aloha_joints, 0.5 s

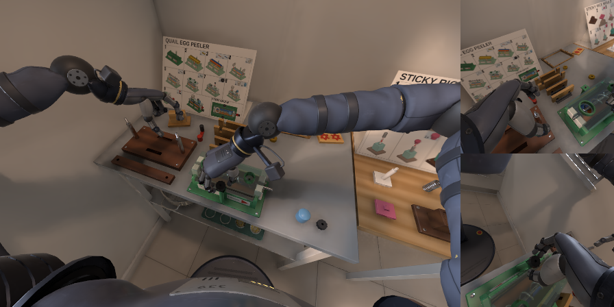R joints 98 24 -103 116 108 -44 -27, 341 57 117, 1 0 -100, -35 94 0, 33, tips 15 23 125, 24 71 126, 6 71 126, -10 40 66, -22 40 59. L joints 103 75 -100 114 108 -49 18, 484 227 193, -17 -39 -91, -91 42 0, 64, tips 15 -7 124, 24 -86 125, 7 -86 126, -10 -40 66, -22 -39 59. Torso joints 688. Base. Head 6 52. Camera 125 7 542, 61 7 -79, 11 -99 0
[1.790, 1.305, -1.746, 1.988, 1.879, -0.847, 0.306, 0.67, 0.015, -0.007, 0.124, 0.024, -0.086, 0.125, 0.007, -0.086, 0.126, -0.010, -0.040, 0.066, -0.022, -0.039, 0.059, 1.704, 0.410, -1.795, 2.024, 1.888, -0.769, -0.480, 0.34, 0.015, 0.023, 0.125, 0.024, 0.071, 0.126, 0.006, 0.071, 0.126, -0.010, 0.040, 0.066, -0.022, 0.040, 0.059, 0.688, 0.000, 0.000, 0.000, 0.109, 0.913]

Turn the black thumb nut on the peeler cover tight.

[1.791, 1.306, -1.746, 1.989, 1.880, -0.847, 0.306, 0.67, 0.015, -0.007, 0.124, 0.023, -0.086, 0.126, 0.007, -0.087, 0.126, -0.010, -0.041, 0.065, -0.021, -0.040, 0.059, 1.538, 0.148, -1.614, 1.634, 2.178, -1.473, -1.520, 0.34, 0.015, 0.023, 0.125, 0.024, 0.071, 0.126, 0.006, 0.071, 0.125, -0.010, 0.040, 0.066, -0.022, 0.040, 0.059, 0.688, 0.000, 0.000, 0.000, 0.110, 0.913]
